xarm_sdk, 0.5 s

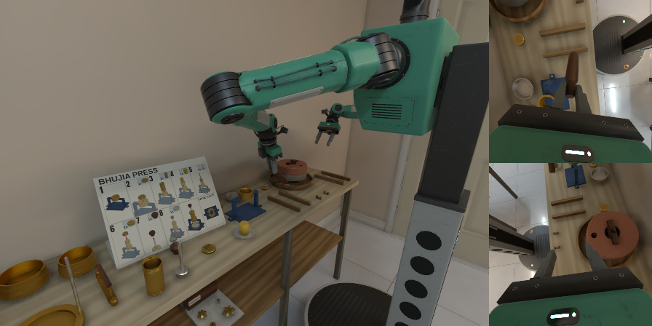R 445 -254 258, 0 63 -78, 100 0 -1, 60. L 420 209 221, 3 -30 -95, -94 31 -13, 19. Base. Camera -178 966 550, 68 -67 -30, -70 -71 0
right.set_servo_cartesian([444.6, -254.2, 257.6, -179.3, -39.0, 89.3])
right.set_gripper_position(463)
left.set_servo_cartesian([419.9, 208.7, 221.1, -172.4, -15.9, -110.1])
left.set_gripper_position(147)
base.move(0.0, 0.0, 0.0)

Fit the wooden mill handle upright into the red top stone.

right.set_servo_cartesian([437.8, -143.2, 283.7, -179.1, -61.5, 88.6])
left.set_servo_cartesian([429.8, 129.9, 233.3, -170.8, -53.3, -104.3])
left.set_gripper_position(1)
